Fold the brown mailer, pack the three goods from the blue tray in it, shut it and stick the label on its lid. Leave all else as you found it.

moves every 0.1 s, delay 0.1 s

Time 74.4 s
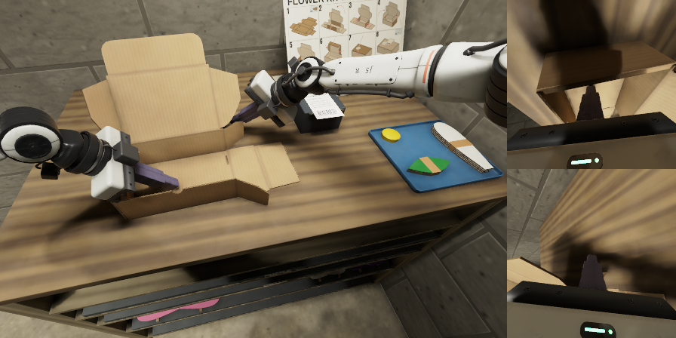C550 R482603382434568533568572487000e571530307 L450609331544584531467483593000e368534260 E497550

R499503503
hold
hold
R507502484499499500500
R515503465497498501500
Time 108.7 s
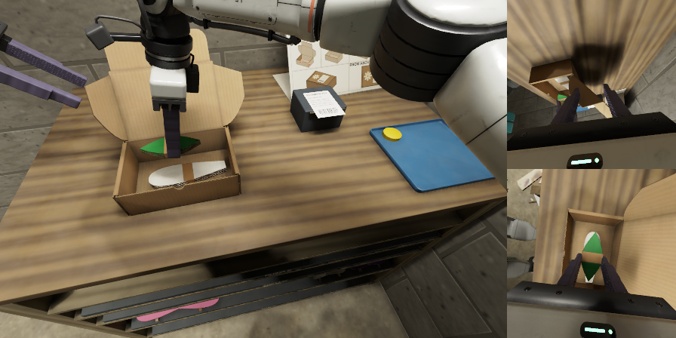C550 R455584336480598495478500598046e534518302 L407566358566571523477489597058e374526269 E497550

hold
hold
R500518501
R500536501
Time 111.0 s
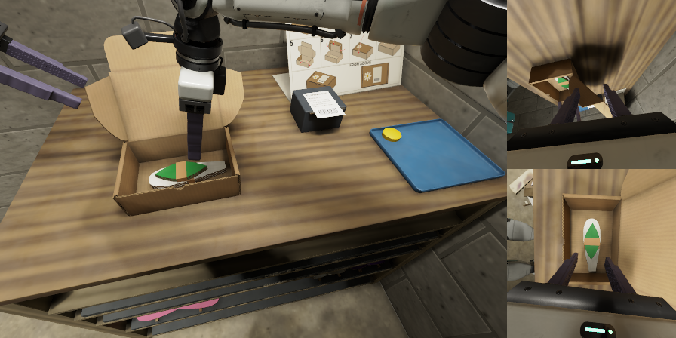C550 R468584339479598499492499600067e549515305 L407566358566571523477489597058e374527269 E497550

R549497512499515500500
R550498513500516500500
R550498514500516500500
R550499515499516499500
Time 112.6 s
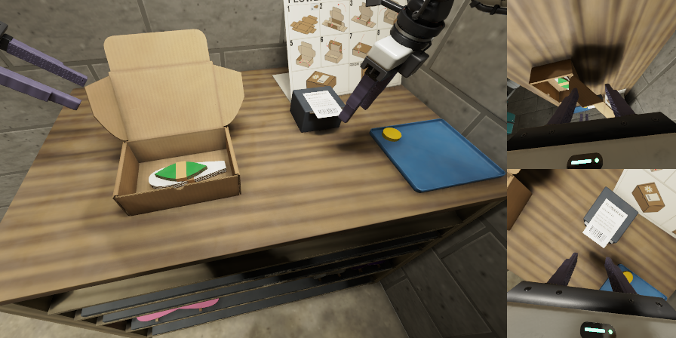C550 R557582364486597518579501561067e605514287 L407566358566572523477489597066e374526268 E497550

R550503514500516500500
R550504515500516500500e504502497
R550506515500516499500
R546505513501515499500
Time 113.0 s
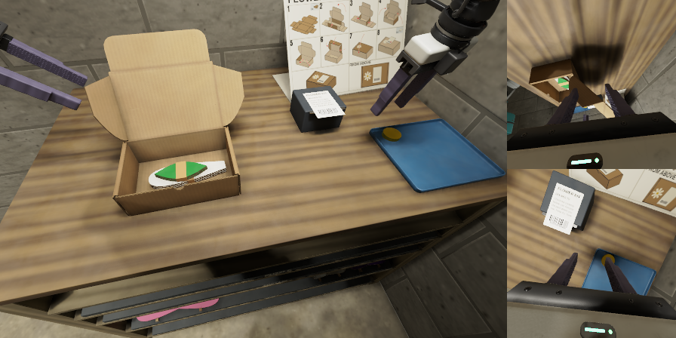C550 R577583369490598520591501542067e608516285 L407566358566572523477489597066e374526268 E497550

R528503508501510499500
R509501503
hold
hold
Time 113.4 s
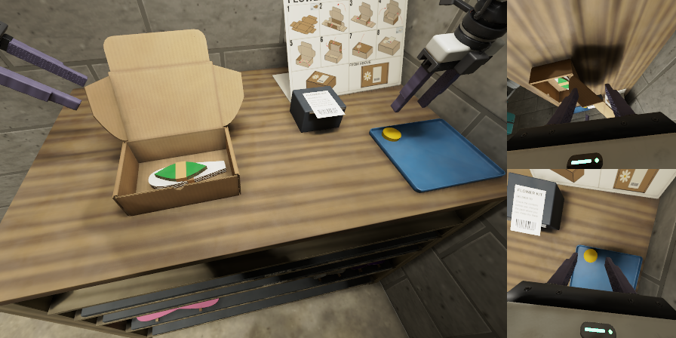C550 R593585374494597522597500525067e609517285 L407566358566572523477489597066e374526268 E497550

R500518500
R500536500
R500541500
R500537501
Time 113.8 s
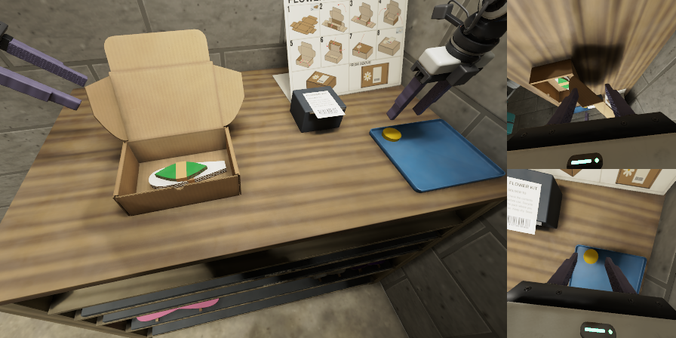C550 R593593374495597522597500525067e609520286 L407566358566572523477489597066e374526269 E497550

R500531500
R500524500
R500513500
R500504500
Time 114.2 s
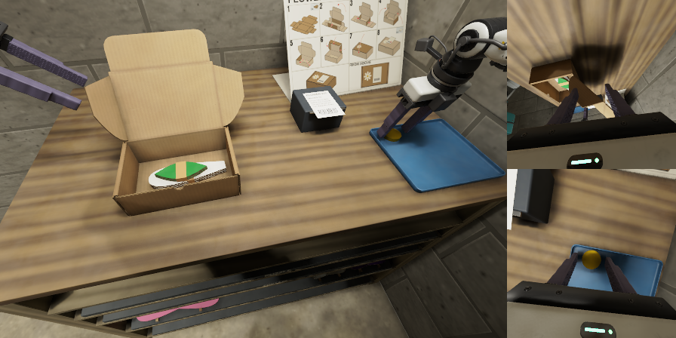C550 R593607374495597522597500525067e609526287 L407566358566572523477489597066e374526268 E497550

hold
R500500500500500500467
hold
hold
hold
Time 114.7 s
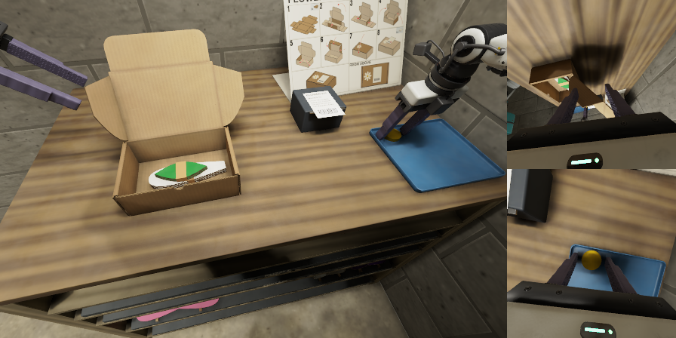C550 R593608374495597522597500525067e609527287 L407566358566572523477489597066e374526268 E497550

hold
hold
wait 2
R500480500
R499459500
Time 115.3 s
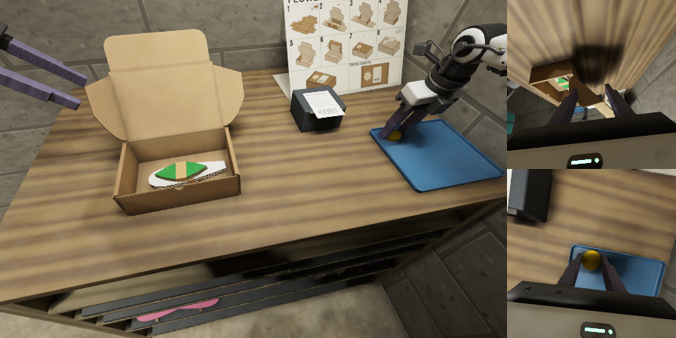C550 R593608374495597522597500525046e609527287 L407566358566572523477489597066e374526268 E497550

R497453499500499500500e499479497
R492459497499497500500
R479469494499493500500
R466479491500489500500
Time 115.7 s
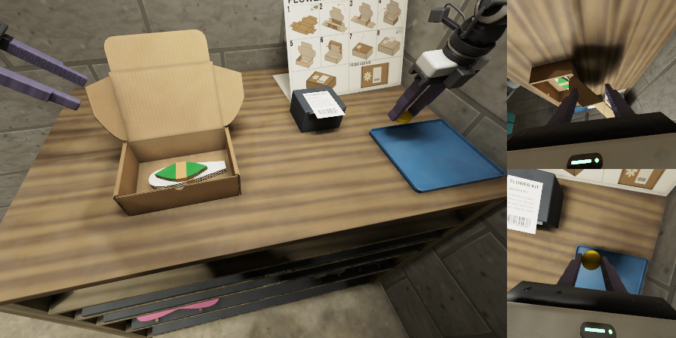C550 R591590374494597522596500528046e609519285 L407566358566572523477489597066e374526269 E497550

R456487488500486500500
R451492486499484501500
R449495485499484501500
R448496486500484501500e490492506
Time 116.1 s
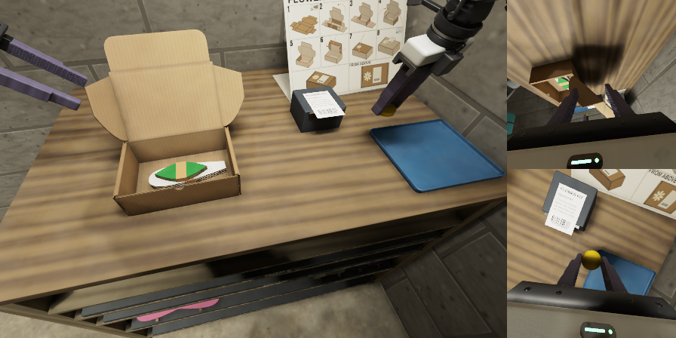C550 R573583368490598520588500547046e608515285 L407566358566572523477489597066e374526269 E497550

R448497486500483500500
R448498485500483500500
R448499485500483501500
R448499485500483501500
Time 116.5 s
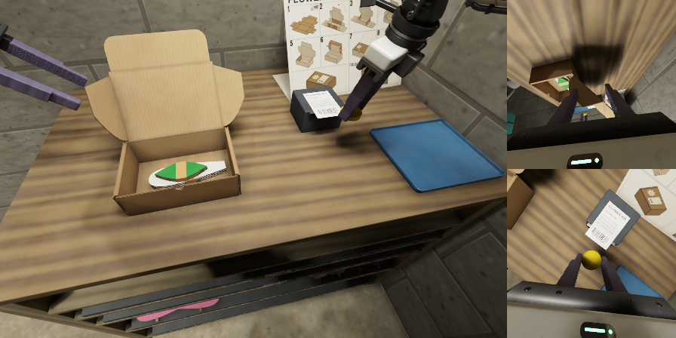C550 R550582362486597517574499568046e602512289 L407566358566572523477489597066e374526269 E497550

R448499485499483500500
R448500485500484500500e476496513
R449500485500484501500e474496513
R449500485500483501500e472498513
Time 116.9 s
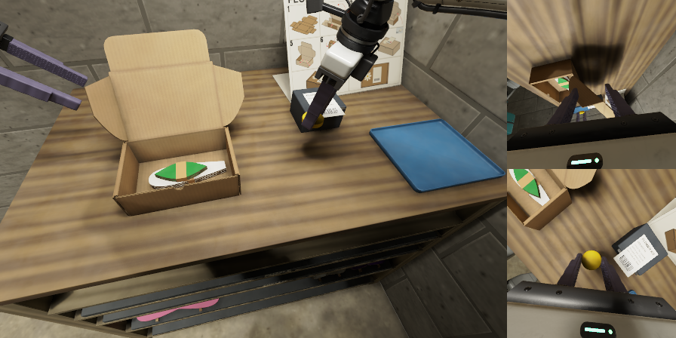C550 R526582355482598512554499584046e593511295 L407566358566572523477489597066e374526268 E497550

R449501485500483500500
R449501485500484500500
R449501485500484501500
R449501485500484501500
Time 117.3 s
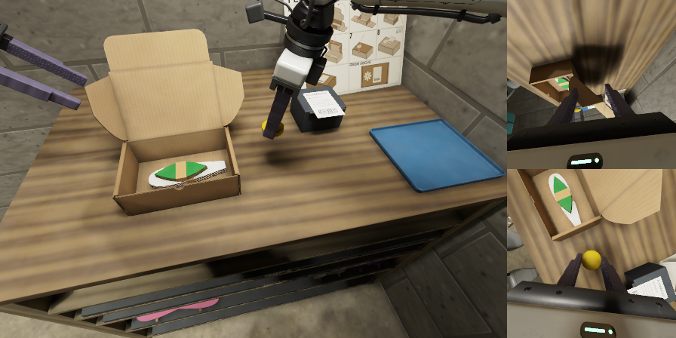C550 R503582348479598507530500595046e579511300 L407566358566572523477489597066e374526268 E497550

R449502485500484501500
R449502486500483500500
R448502488500483500500
R448502489501484501500
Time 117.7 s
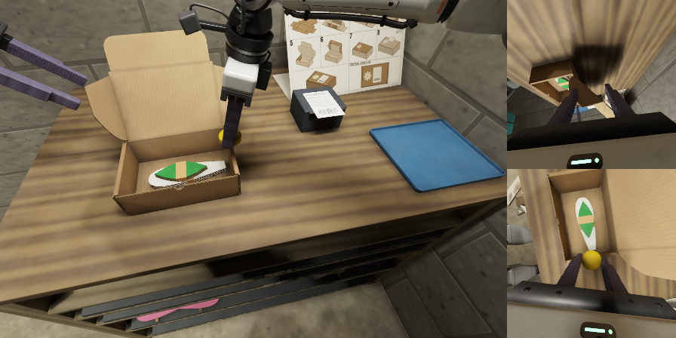C550 R481583341478598501505501600046e561513304 L407566358566572523477489597066e374526268 E497550

R448502490501484501500
R452502492501485501500
R471502495500491500500
R491500499
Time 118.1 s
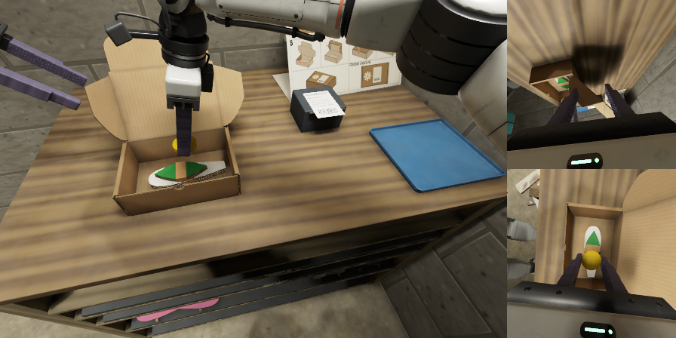C550 R458584337478597495480500598046e538518303 L407566358566572523477489597066e374526268 E497550

hold
hold
hold
hold
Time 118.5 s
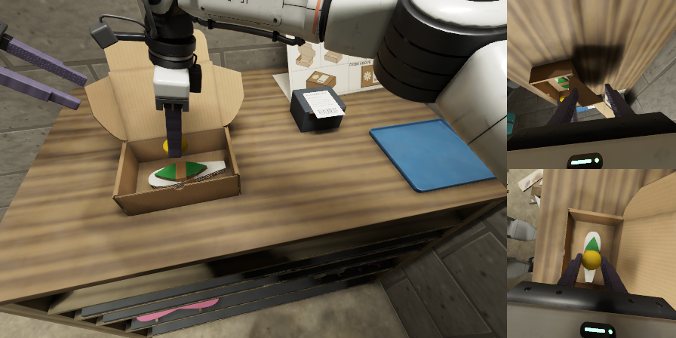C550 R456584337478597495478500597046e535519303 L407566358566572523477489597066e374526268 E497550

R499516500
R498532500
R498532500e502512501
R499524500
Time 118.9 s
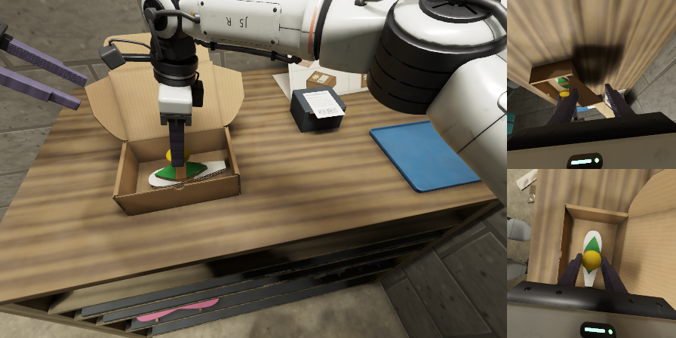C550 R455592336479598494478501597046e535522303 L407566358566572523477489597066e374526268 E497550

R500520500
R500518500501501500534
R500510500
hold
